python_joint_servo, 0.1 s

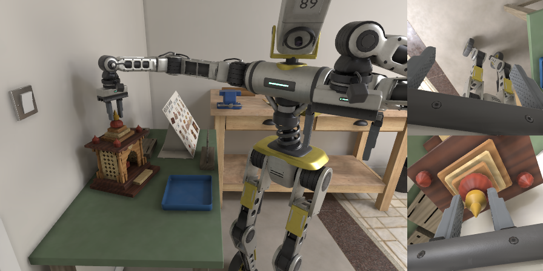R joints 103 69 -98 66 -87 95 -102, 460 -525 298, 0 0 -100, 99 16 0, 34. L joints 114 65 -87 111 -71 109 -118, 370 290 404, 0 0 -100, 22 -97 0, 102. Torso joints 462. Base. Camera 903 444 633, -64 -66 -39, -71 70 0
right.servo_j([1.792, 1.199, -1.716, 1.160, -1.525, 1.658, -1.773])
right.gripper.move(0.034)
left.servo_j([1.990, 1.136, -1.527, 1.940, -1.237, 1.898, -2.052])
left.gripper.move(0.102)
torso.move(0.462)
base.move(0.000, 0.000, 0.000)

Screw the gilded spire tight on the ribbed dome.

right.servo_j([1.830, 1.197, -1.771, 1.160, -1.504, 1.645, -2.297])
left.servo_j([1.991, 1.136, -1.526, 1.939, -1.236, 1.900, -2.052])
